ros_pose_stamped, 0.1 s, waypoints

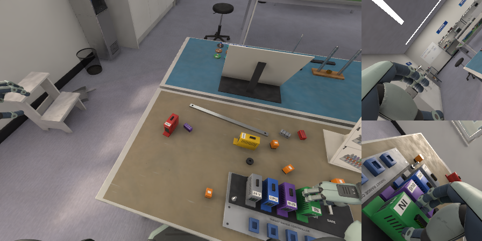R 239 -432 919, 3 14 -99, 29 95 14, 28, tips 13 18 104, 20 59 105, 5 59 105, -9 36 47. L 424 421 1182, 61 -23 -76, -71 26 -65, 40, tips 13 -13 104, 20 -65 106, 6 -66 105, -8 -34 55. Base. Head 0 53. Camera 127 0 1493, 61 0 -80, 0 -100 0
right_pose: {position: {x: 0.2391, y: -0.4320, z: 0.9189}, orientation: {x: 0.148, y: 0.986, z: 0.070, w: 0.006}}
right_gripper: {position: 0.0285}
right_thumb: {thumb_x: 0.0128, thumb_y: 0.0181, thumb_z: 0.1044}
right_index: {index_x: 0.0202, index_y: 0.0591, index_z: 0.1053}
right_middle: {middle_x: 0.0046, middle_y: 0.0593, middle_z: 0.1054}
right_ring: {ring_x: -0.0085, ring_y: 0.0356, ring_z: 0.0469}
left_pose: {position: {x: 0.4237, y: 0.4211, z: 1.1819}, orientation: {x: -0.538, y: 0.769, z: -0.285, w: 0.197}}
left_gripper: {position: 0.0401}
left_thumb: {thumb_x: 0.0126, thumb_y: -0.0128, thumb_z: 0.1043}
left_index: {index_x: 0.0203, index_y: -0.0653, index_z: 0.1056}
left_middle: {middle_x: 0.0058, middle_y: -0.0658, middle_z: 0.1054}
left_ring: {ring_x: -0.0085, ring_y: -0.0339, ring_z: 0.0555}
base: {forward: 0.0000, left: 0.0000, turn_left: 0.000}
head: {pan: -0.002, tilt: 0.918}

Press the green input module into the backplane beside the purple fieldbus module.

right_pose: {position: {x: 0.2421, y: -0.4270, z: 0.9170}, orientation: {x: 0.149, y: 0.989, z: 0.023, w: -0.001}}
right_gripper: {position: 0.0139}
right_thumb: {thumb_x: 0.0147, thumb_y: 0.0400, thumb_z: 0.0976}
right_index: {index_x: 0.0188, index_y: 0.0472, index_z: 0.1023}
right_middle: {middle_x: 0.0044, middle_y: 0.0473, middle_z: 0.1014}
left_pose: {position: {x: 0.4240, y: 0.4214, z: 1.1817}, orientation: {x: -0.536, y: 0.771, z: -0.284, w: 0.194}}
left_gripper: {position: 0.0414}
left_thumb: {thumb_x: 0.0124, thumb_y: -0.0128, thumb_z: 0.1042}
left_middle: {middle_x: 0.0058, middle_y: -0.0659, middle_z: 0.1054}
left_ring: {ring_x: -0.0085, ring_y: -0.0341, ring_z: 0.0547}
base: {forward: -0.0002, left: -0.0002, turn_left: 0.001}
